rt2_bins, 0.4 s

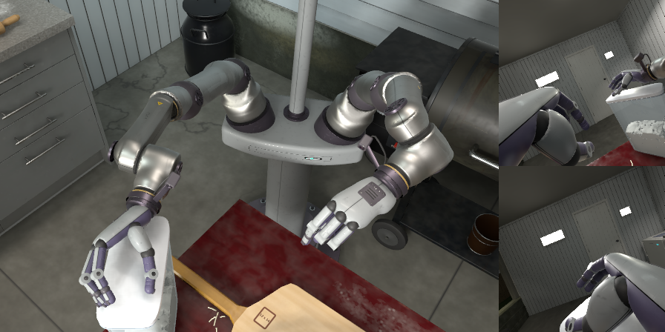R 871 -206 1173, 79 45 -41, 59 -75 30, 54, tips 17 18 137, 26 87 138, 6 90 137, -16 95 134. L 724 92 1194, 31 -48 -82, -73 44 -53, 3, tips 16 -33 137, 24 -69 138, 6 -36 99, -11 -31 88. Camera 1195 55 1902, -65 -12 -75, -18 98 1

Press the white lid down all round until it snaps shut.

0 128 128 126 128 128 128 89 128 128 128 128 129 129 128 128 128 128 128 128 128 128 128 128 128 128 248 128 128 128 128 128 128 128 128 128 128 128 128
